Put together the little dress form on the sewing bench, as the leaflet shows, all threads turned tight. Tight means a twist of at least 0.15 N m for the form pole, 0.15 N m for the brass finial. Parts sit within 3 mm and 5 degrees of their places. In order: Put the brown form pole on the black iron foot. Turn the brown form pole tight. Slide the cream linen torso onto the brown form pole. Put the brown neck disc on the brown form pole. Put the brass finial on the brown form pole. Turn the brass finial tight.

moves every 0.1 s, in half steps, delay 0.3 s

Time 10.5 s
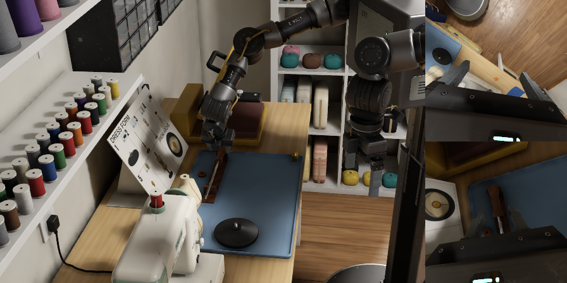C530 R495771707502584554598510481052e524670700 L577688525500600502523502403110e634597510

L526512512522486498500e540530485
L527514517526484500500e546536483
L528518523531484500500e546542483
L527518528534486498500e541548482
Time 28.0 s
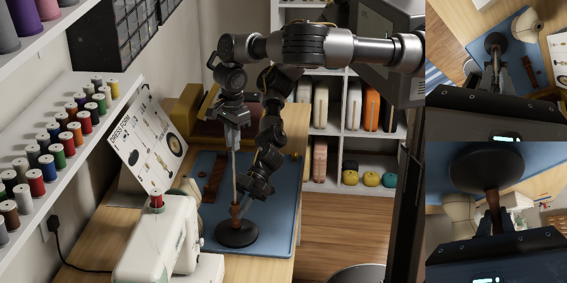C530 R505771608443554438574500433021e547712712 L507712610500600500425500566017e550623572

R498500501498526501500 L500498500500374500500e500500500
R498500501498526501500 L501498502500372500500e502496499
R498500501500526500500 L500500500500372500500e502496499
R498500501500524500500 L500500500500372500500e500502500
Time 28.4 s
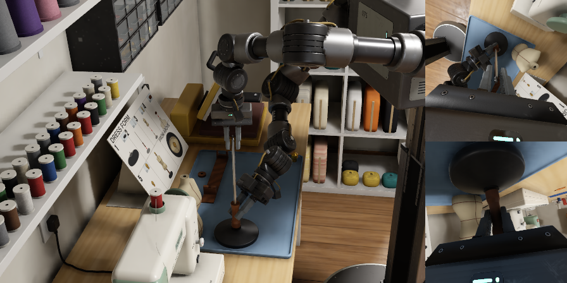C530 R505771608434554448562500421021e551714708 L507712610500600500400500493017e550623572

R498500501498514501500 L500500500500374500500e500502500
R500500500498506501519 L501500502500382500483e499506498
L500500500500424500500
R500500500 L500500500500468500500
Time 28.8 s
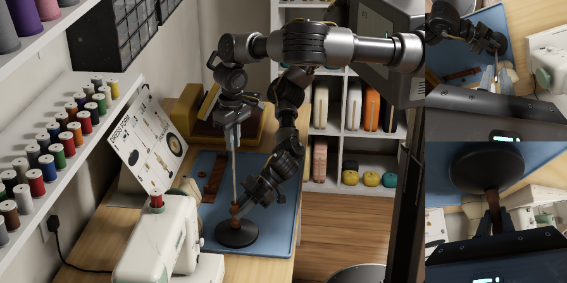C530 R504771608425554461546500411021e554716701 L507712610500600500443500418017e550622572

hold
R500500500500498500500 L501500502500508500500
R500500500500490500500 L501500502500550500500
R500500500500480500500 L501500502500596500500e504476510
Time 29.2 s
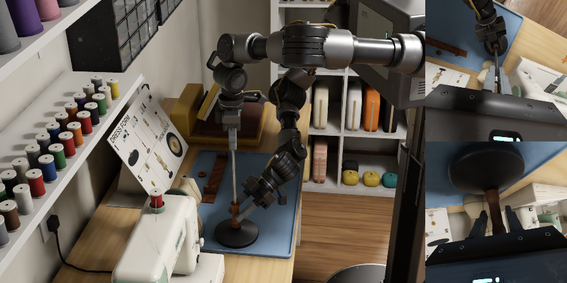C530 R504771608424554463544500410040e555716700 L507712610500600500497500400007e550624571

R500500500500474500500 L501500502500622500500
R502498499500474500500 L501500502500628500500
R502498499500474500500e477486531 L501500502500628500500e506468517
R502500496500474500500 L500500500500628500500
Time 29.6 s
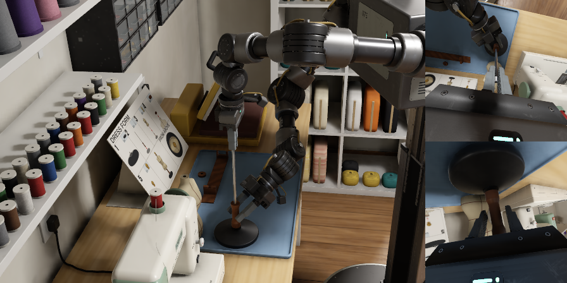C530 R504772608428554456552500415040e553715704 L507712610500600500455500411007e551620573

R502500499500472500500 L500500500500628500500
R502500499500474500500 L500500500498628501500e502486511
R500500500500474500500 L500500500498626501500e500496504
R503500498499474498500 L500500500498626501500e499502503
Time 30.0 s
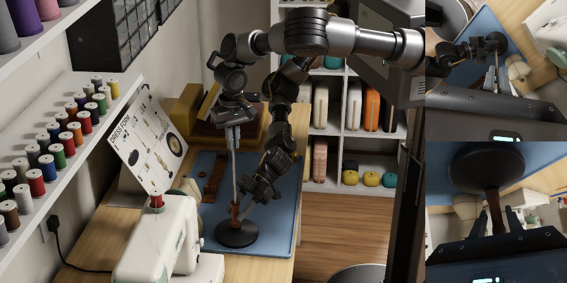C530 R505771608437554444567500425040e549713710 L507712610500600501402500480007e552614575

R502500499500474500500 L500500500500628500500e499500506
R503498498500472500500 L500500500500628500500e499500503
R502500499500474500500 L500500500500626500500e500500500
R502500499499474498500 L500500500500628500500e500500500
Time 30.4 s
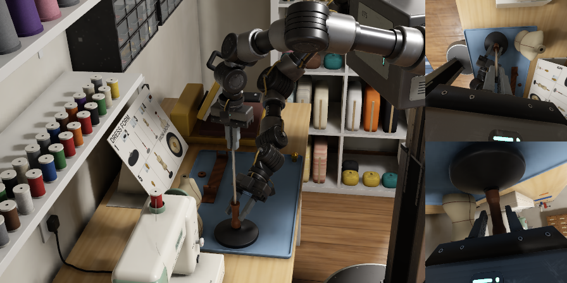C530 R505771608447554435578500437040e546710714 L507712610500600500416500555007e552614576

R503500498502474499500 L498500501500628500500e500500500
R502498499500474500500 L499500503501628502500e500500500
R502500499500474500500 L499500503501628502500e500500500
R503500501500474500500 L499500503500628500500e500500500
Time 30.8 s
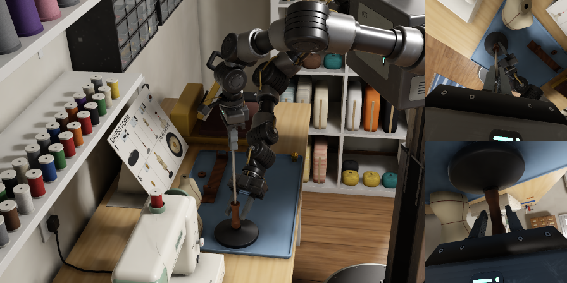C530 R506771607461553425589500454040e541705716 L507712610500600500502500600007e552614576

R501498502500474500500 L498500501500628500500e501500497
R503500501500474500500 L501500502500626500500e501500497
R502500499500474500500 L501500502500626500500e500500500
R502500499502474499500 L499500503500628500500e500500500
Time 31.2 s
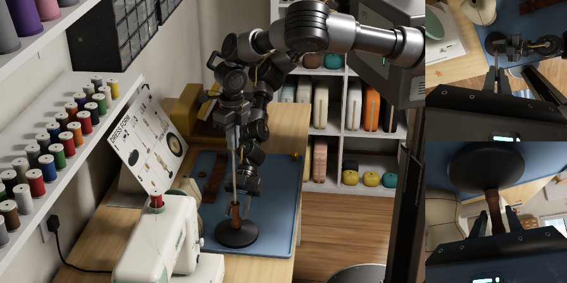C530 R506771607474554420595500469040e539702716 L507712610500600500572500569007e552613577

R502498499500484500500 L499500503500628500500
R503500501500494500500 L501500502500620500500
L501500502500578500500
hold
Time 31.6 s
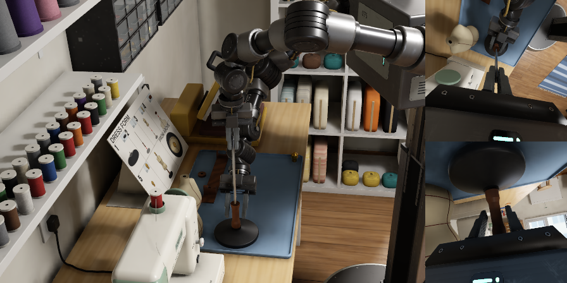C530 R506771607489554416599500487040e536699713 L507712610500600500599500487007e552613576

hold
L501500502500500500500
hold
R500498500500500500460 L501500502500500500510
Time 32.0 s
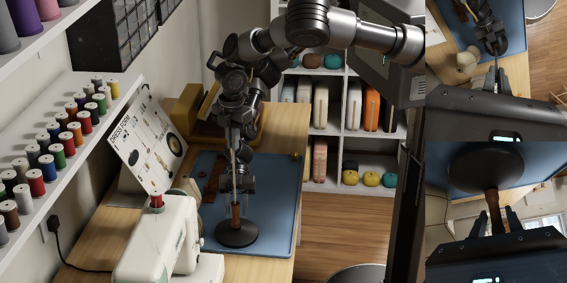C530 R507771607491554416599500490040e536698713 L507712610500600500576500436007e552611578

hold
hold
L500500500
hold
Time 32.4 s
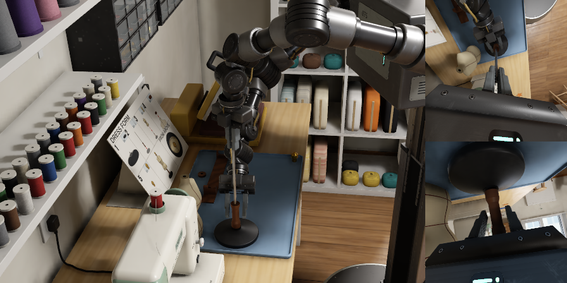C530 R507771607491554416599500490036e536698713 L507712610500600500576500435007e552611578

hold
R501500502500506500500 L500500500500472500500
R500500500500514500500 L500500500500426500500
R498500501500522500500 L500500500500388500500
R498500501500526500500 L502500499500376500500
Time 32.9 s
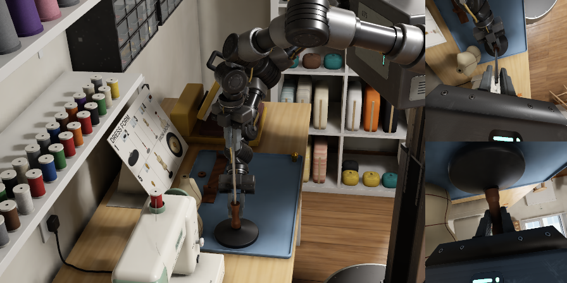C530 R506771607491554416599500489021e536698713 L507712610500600500577500436017e552611578

R498500501500526500500 L502500499500372500500
R498500501500526500500 L502500499500372500500
R498500501500524500500 L500500500500374500500
R498500501500524500500 L500498500500374500500
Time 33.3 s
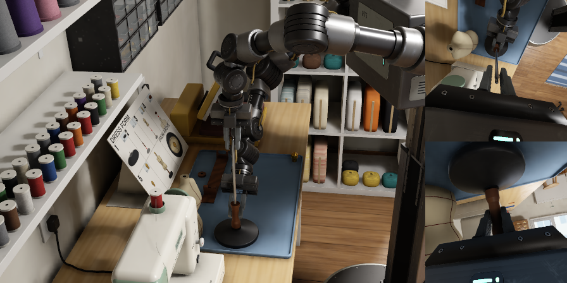C530 R506771607478554419596500474021e538702716 L507712610500600500600500507017e551617574

R498500501500526500500e514516496 L501500502500372500500
R499500503500526500500 L501500502500372500500e499508498
R499500503500526500500 L501500502500372500500e499498506
R499500503500524500500 L501498502497374499500e500496504
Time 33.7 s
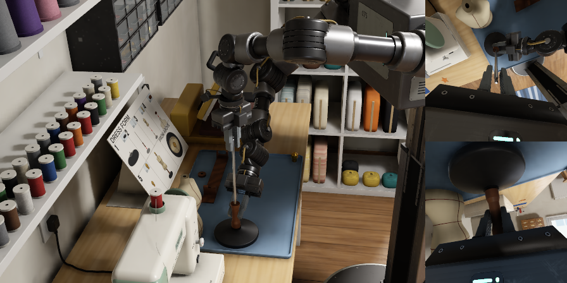C530 R506771607464554424590500457021e542706716 L507712610500600500557500582017e550623571

R499500503500526500500 L501498502500374500500e499498503
R499500503500526500500 L501500502500374500500e500502500
R499500503500526500500 L502500499500374500500e500500500
R499500503500524500500 L501500502500372500500e499498503
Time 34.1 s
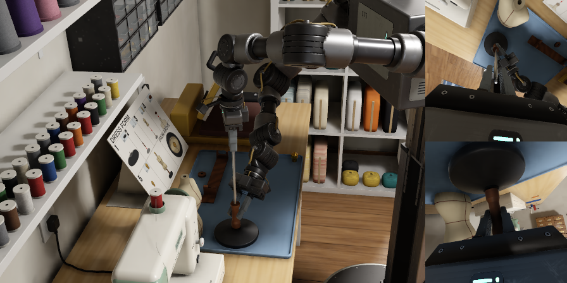C530 R505771607452554431582500443021e544708715 L507712610500600500481500598017e550623572

R499500503500524500500 L501498502500372500500e500498500
R499500503500526500500 L501498502500374500500e500500500
R499500503500526500500 L500500500500372500500e501502497
R499500503500526500500 L500500500500374500500e500500500
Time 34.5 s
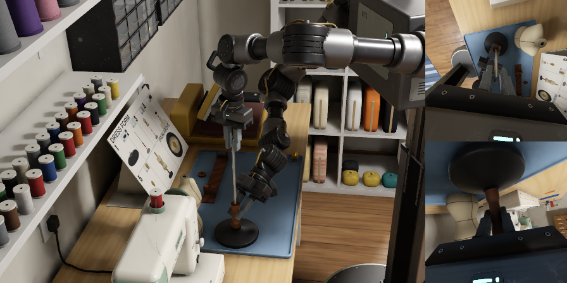C530 R505771608440554441570500429021e548712711 L507713610500600500412500547017e550623572

R499500503500526500500 L501500502500372500500e499498503
R499500503498526501500 L501500502500372500500e500502500
R501500502500518500500 L501498502500374500500e500500500
R501500502500510500500 L500498500500372500500
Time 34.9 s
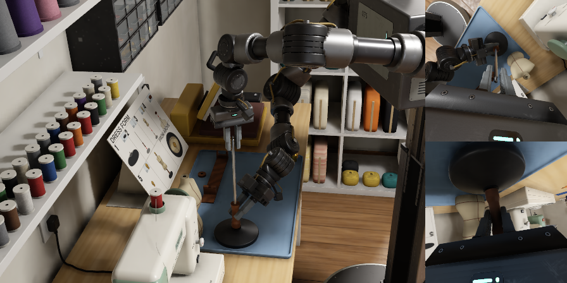C530 R504771608430554453556500417021e552714705 L507712610500600500408500461017e550623571

R501500502500502500519 L500498500500398500483e498512497
L500502500500448500500
hold
L501500502
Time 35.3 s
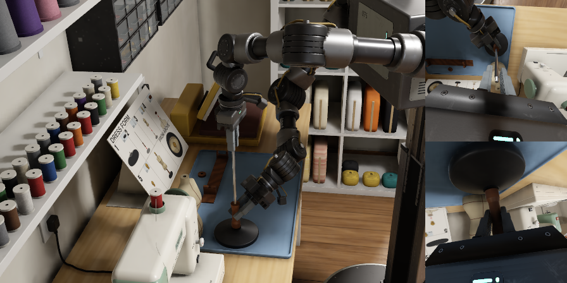C530 R504771608424554463544500410021e555715700 L507712610500600500483500401017e550624571

hold
hold
R502498499500496500500 L501500502500526500500
R501498497500486500500 L501500502500574500500
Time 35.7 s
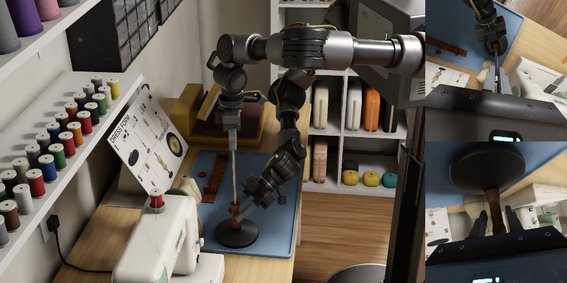C530 R504771609425554463544500410040e555716700 L507712610500600500496500400007e550625571

R501500497498478501500 L501500502500612500500e504474510
R500500500498474501500 L501500502500626500500
R502500499500472500500 L501500502500626500500
R502498499500472500500 L500500500500628500500e505470516
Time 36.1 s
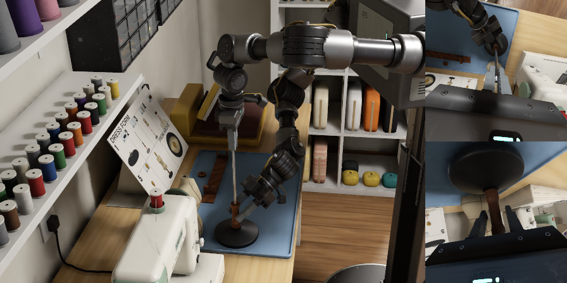C530 R504771608427554458550500413040e554715701 L507712610500600500464500407007e550624571

R502500499500474500500 L500500500500628500500
R503500498499474498500 L500500500500626500500
R502500499499474498500 L500500500498626501500
R501500497500474500500 L500500500498626501500e501492509
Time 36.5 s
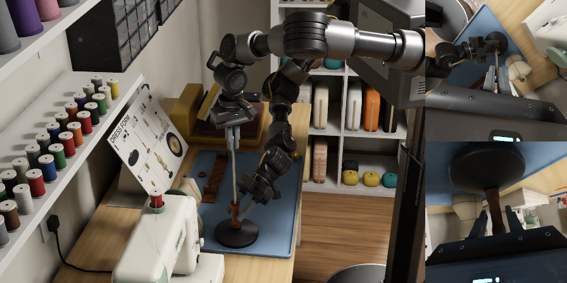C530 R505771608437553444567501426040e550713710 L507712610500600501402500481007e551616574

R502500499500474500500 L500500500498628501500e499500503
R502500499500474500500 L500500500498628501500e498502501
R502500499500474500500 L500500500500628500500e498502501
R502500499502474499500 L498500501500628500500e500500500
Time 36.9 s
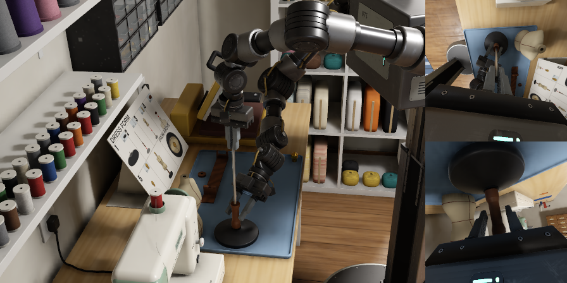C530 R505771607447553434578500437040e547711713 L507712610500600500416500555007e552614576

R502500499500472500500 L498500501500628500500e501498502
R502500499500472500500 L498500501500628500500e502498499
R503502501500474500500 L498500501501626502500e501500497
R502498499500474500500 L498500501501626502500e500502496
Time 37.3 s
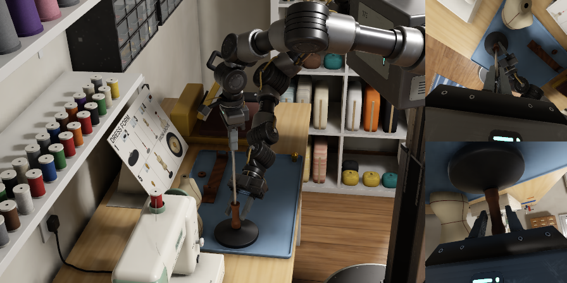C530 R505771607460554426588500452040e543707716 L507712610500600500491500600007e552614576

R503500501500474500500 L499500503500628500500e500500500
R502498499499474498500 L499500503500628500500e499504498
R503500501501474497500 L499500503500626500500e501502497
R503498501500474500500 L499500503500626500500e502498499
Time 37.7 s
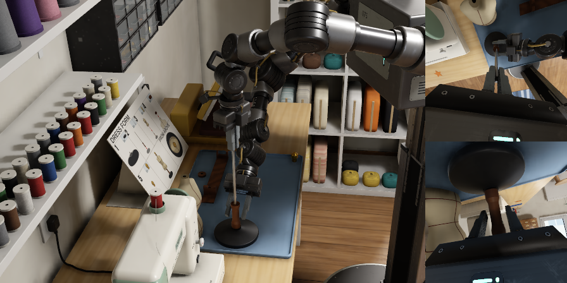C530 R506771607474553420595501470040e540704716 L507712610500600500572500569007e552614576

R503500501500480500500 L499500503500628500500e500500500
R502500499500490500500 L499500503500628500500
R502500499500496500460 L501500502500600500510
L501500502500554500500
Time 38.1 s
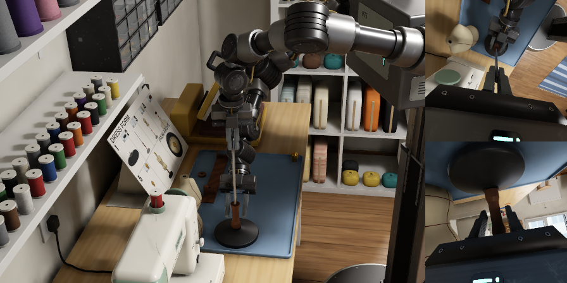C530 R507771607490553416599500488040e536699713 L507713610500600500597500476007e552614576

hold
hold
L500500500
hold
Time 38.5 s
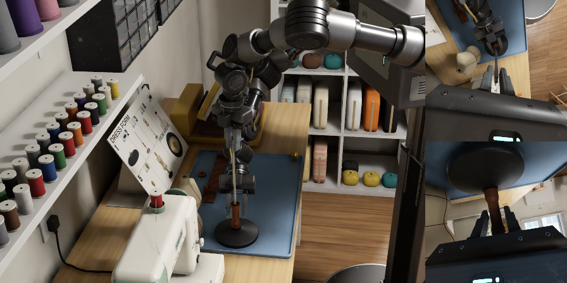C530 R507771607492553416600500490027e536699713 L507713610500600500576500435017e552612577

R500500500500506500500 L502500499500474500500
R500500500500514500500 L500500500500428500500
R498500501500522500500 L500500500500392500500
R498500501500524500500 L500500500500380500500
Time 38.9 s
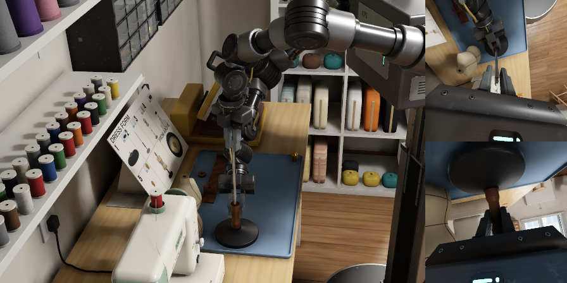C530 R506771607490553416599500489021e536699713 L507713610500600500580500440017e552612577

R498500501500524500500 L502500499500378500500
R498500501500524500500e509512504 L502500499500376500500
R498500501500522500500 L500500500500378500500
R498500501500522500500 L501500502500378500500
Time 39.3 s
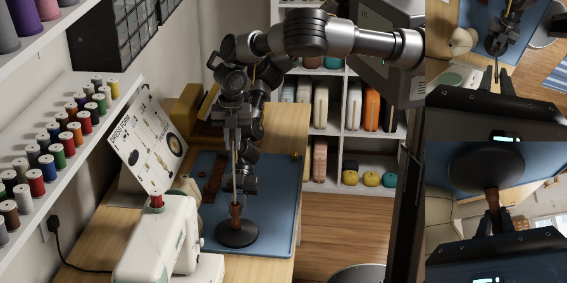C530 R506771607479553418597500475021e538701715 L507713610500600500600500504017e551616575

R498500501500522500500 L500500500500378500500e499514494
R498500501500524500500 L500500500498378501500e499508498
R498500501500524500500 L501498502498378501500e501496502
R498500501500524500500 L502498503500378500500e500500500
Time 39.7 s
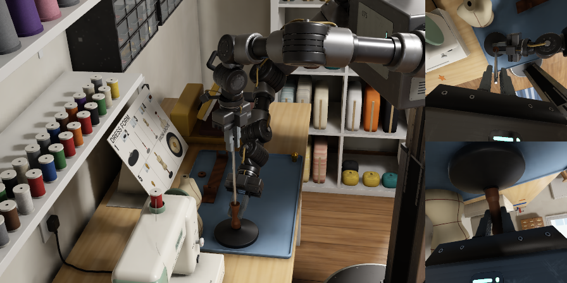C530 R506771607464553423591500458021e541705716 L507713610500600500553500585017e550623571

R498500501500524500500 L502500499500376500500e500498500
R498500501500522500500 L500500500500378500500e500500500
R498500501500522500500 L500500500500378500500e500500500
R499500503500524500500 L501498502500380500500e499500503
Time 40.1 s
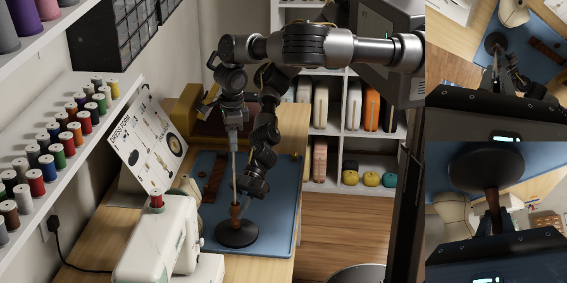C530 R505771607453553430583500444021e544708715 L507713610500600500480500598017e550623572

R499500503500524500500 L500500500500378500500e500502500
R499500503500522500500 L500500500500378500500e502496499
R499500503500522500500 L501500502500378500500
R499500503500524500500 L501498502500378500500e500500500
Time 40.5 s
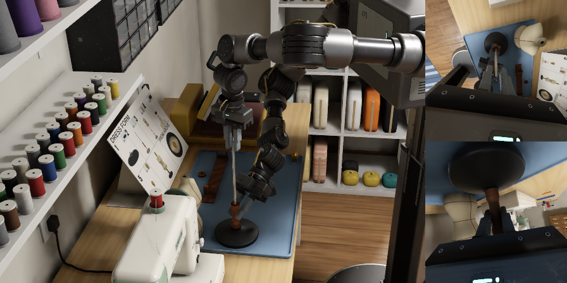C530 R505771608441554440571500430021e548712711 L507713610500600500408500539017e550623572

R499500503500524500500 L502500499500378500500e501494502
R499500503500524500500 L500498500500376500500e501494502
R499500503500524500500 L501500502500376500500e500500500
R499500503500524500500 L501500502500378500500e499506498
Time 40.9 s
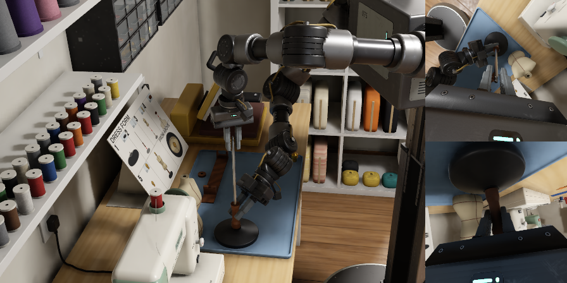C530 R504771608433554449560500420021e551714708 L507713610500600500406500466017e550624571

R501500502500518500500 L501500502500378500500e501502497
L500500500500380500500
L500500500500404500500e500508496
L501500502500448500500
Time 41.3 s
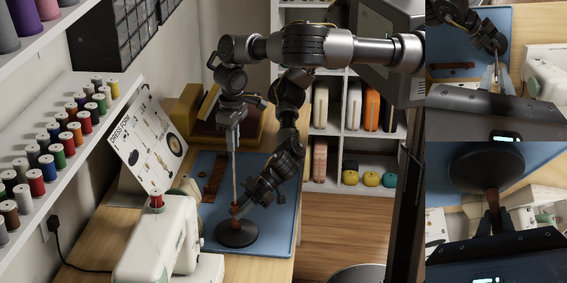C530 R504771608425554461546500411021e555716701 L507713610500600500465500406017e550623572

hold
hold
L500500500
R501500502500500500519 L500500500500500500483
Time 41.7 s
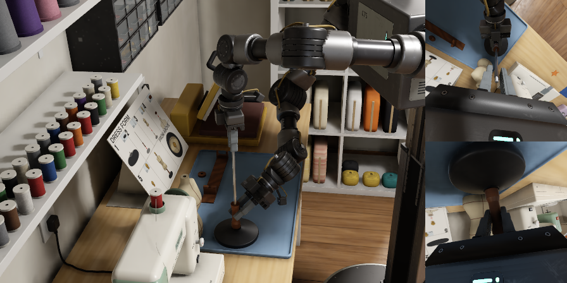C530 R504771608424554463544500410021e556716700 L507713610500600500519500402017e550625571

hold
hold
hold
hold
hold
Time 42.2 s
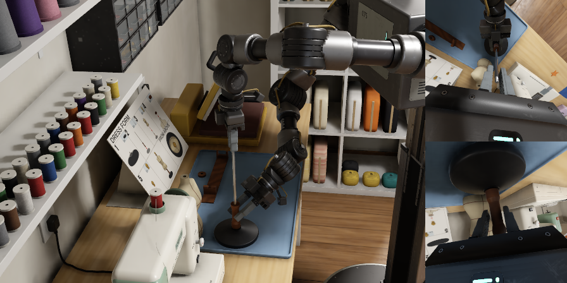C530 R504771609424554463544500410040e556716700 L507713610500600500519500402008e550625571

L501500502500508500500
R501498497500490500500 L501500502500550500500
R501498497500482500500 L501500502500596500500
R500500500500478500500 L501500502500622500500
R502500499500476500500 L501500502500626500500e505470511
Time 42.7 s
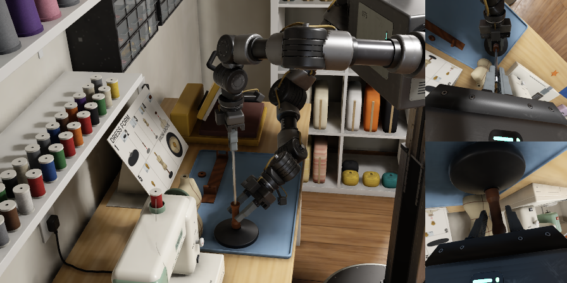C530 R504771609424554463544500410040e556716700 L507713610500600500517500402007e550625571

R502500499500476500500 L500500500500626500500
R501498497499476498500 L500500500500624500500
R502500499499476498500 L500500500500626500500e505468520
R501498497500474500500 L500500500500628500500
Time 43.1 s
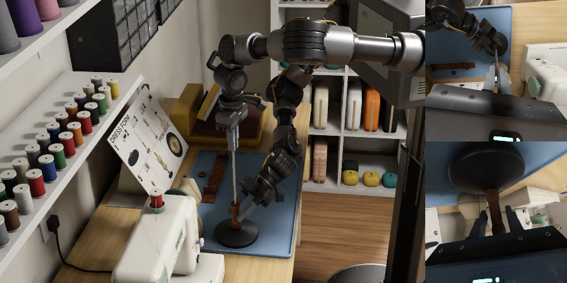C530 R505771608431554451558501419040e552715707 L507713610500600500436500424007e551619573

R502500499500476500500e476482522 L500500500498628501500e502486511
R502500499500476500500 L500500500498626501500e499500503
R502502499500476500500 L500500500500626500500e497506499
R502500499500476500500 L500500500500626500500e498502501
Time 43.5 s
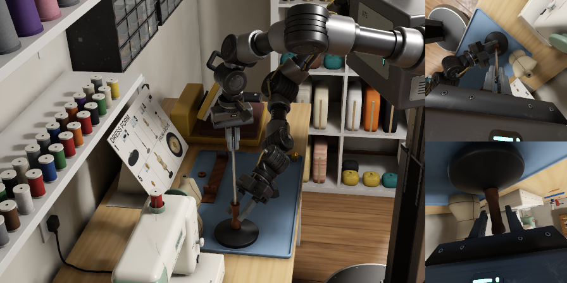C530 R505771608439554441570500428040e549713711 L507713610500600501400500491007e552614576

R502498499500476500500 L500500500500628500500e501498502
R503500501500476500500 L500500500500626500500e500502500
R502500499499476498500 L500500500500626500500e500502500
R502500499499476498500 L500500500500626500500e500498500
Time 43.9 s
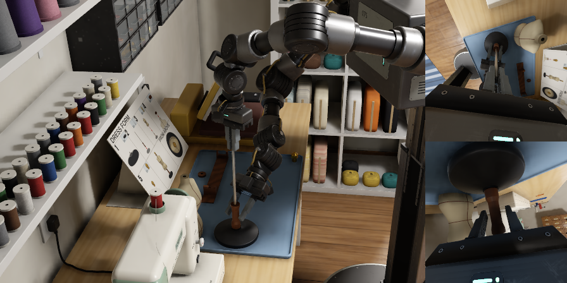C530 R505771607451553431582501443040e544709715 L507713610500600500438500579007e552614576

R503500498500476500500 L501500502501628502500e500498500
R502500499500476500500 L499500503501628502500e501500497
R503500501500476500500 L498500501500628500500e500502500
R501498502500476500500 L498500501500626500500e500500500
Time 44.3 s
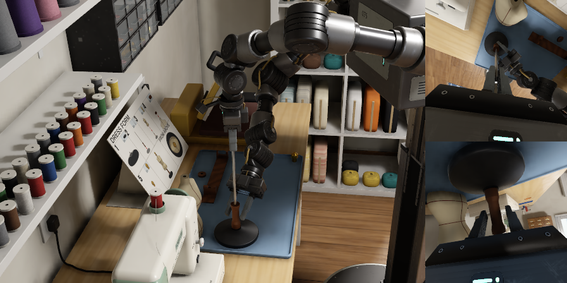C530 R506771607462553424589500455040e542706716 L507713610500600500511500599007e552614576

R503500501502476499500 L501500502500626500500e501500497
R502500499500476500500 L501500502500628500500e501500497
R502500499500476500500 L500500500500626500500e500498500
R504500500500476500500 L501500502500628500500
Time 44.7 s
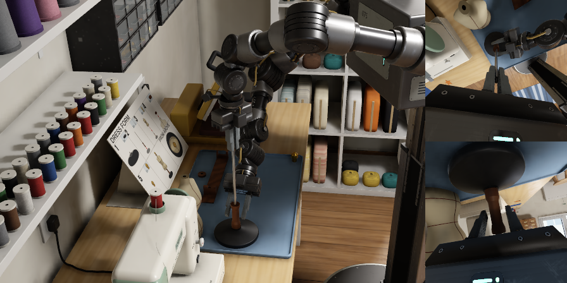C530 R506771607477553419596500473040e538701715 L507713610500600500590500544007e552614576

L501500502500628500500
R502498499500494500460 L500500500500618500532
L500500500500578500500
hold
